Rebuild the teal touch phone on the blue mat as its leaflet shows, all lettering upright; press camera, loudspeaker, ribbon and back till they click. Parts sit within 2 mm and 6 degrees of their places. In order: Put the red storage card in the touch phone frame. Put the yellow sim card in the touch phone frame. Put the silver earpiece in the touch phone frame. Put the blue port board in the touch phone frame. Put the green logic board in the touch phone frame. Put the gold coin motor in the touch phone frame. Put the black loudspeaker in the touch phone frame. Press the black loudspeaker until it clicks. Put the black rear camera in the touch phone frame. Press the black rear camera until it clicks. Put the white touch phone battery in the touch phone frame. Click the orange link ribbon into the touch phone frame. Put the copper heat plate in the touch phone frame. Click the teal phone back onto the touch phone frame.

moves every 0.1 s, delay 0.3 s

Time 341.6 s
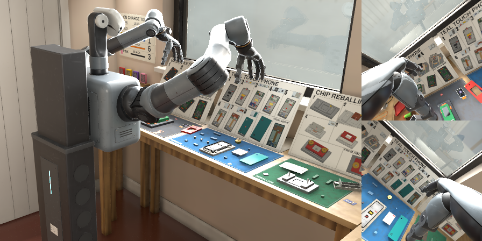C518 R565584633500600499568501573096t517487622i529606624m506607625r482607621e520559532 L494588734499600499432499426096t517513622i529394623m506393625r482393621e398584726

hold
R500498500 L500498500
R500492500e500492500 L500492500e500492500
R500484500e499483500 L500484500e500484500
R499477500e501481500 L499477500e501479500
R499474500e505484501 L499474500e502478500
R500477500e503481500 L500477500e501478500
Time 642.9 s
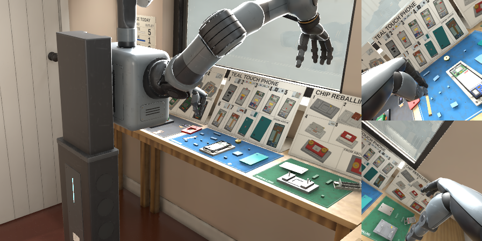C518 R605557579500600500576500565096t517487622i529606623m506607625r482607621e524527501 L523633676501600497423499436000t517460624i524450625m506456573r487460565e426584710

hold
L499501500t501498500i500502500
L499502502499500499500t500511501i501488502m500500502r500500501
L498505504497500498500t500526501i503473502m500500504r500501504
L497508506495500497500t500530500i503472500m500500505r500501505
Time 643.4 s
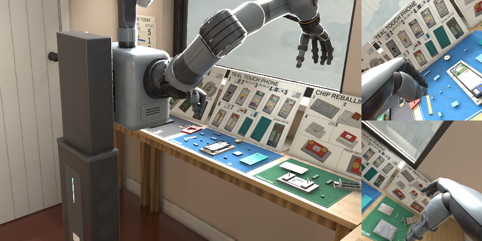C518 R605557579500600500576500565096t517487622i529606623m506607625r482607621e524527501 L522633677501600497423499436000t517460623i524450625m506456570r487459562e425584710

L496510507494501497500i502477498
L495511508494501497500
L495511508494500497500
L495511508494500497500
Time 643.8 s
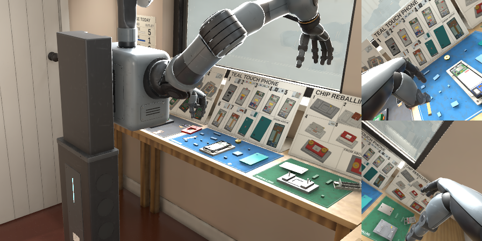C518 R606558579500600500576500565096t517487622i529606623m506607625r482607621e524527501 L522635678503600493423498436024t517482625i526427627m506456573r487460565e421584710

L496511507494501496500
L496512507494501496500
L495512508494500497500
L495512508494500497500
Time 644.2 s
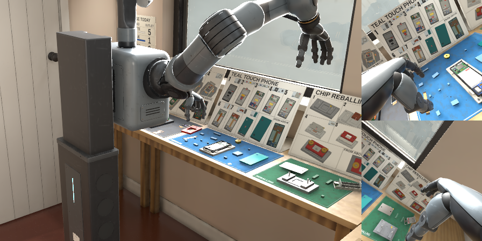C518 R605557579500600500576500565096t517487622i529606623m506607625r482607621e524527501 L520640681508598484422496437040t517492624i527415625m506456575r487460567e413583709

L496513508494501496500
L496514507494501496500
L496515507494500497500
L496515508494500497500e492498498
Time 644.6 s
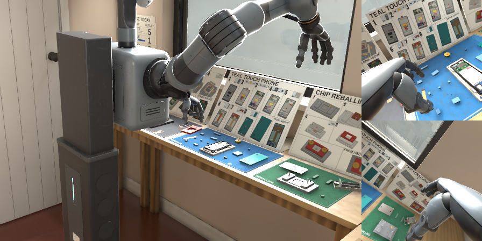C518 R605557579500600500576500565096t517487622i529606623m506607625r482607621e524527501 L518645684513596475422494438041t517492624i527415625m506456575r487460567e407582707

L495515508494501497500
L495515508494501497500
L496516507494500496500
L497515507495500496500
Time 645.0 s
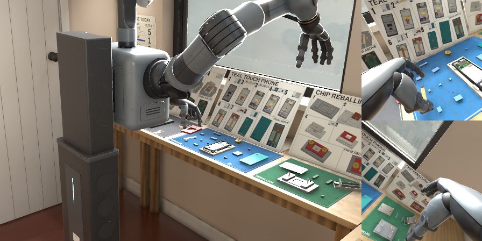C518 R605557579500600500576500565096t517487622i529606623m506607625r482607621e524527501 L516651687517593467421493440041t517492624i527415625m506456575r487460567e403582706

L497513505496500497500
L498509504497500498500
L498505502498500499500
L499502501
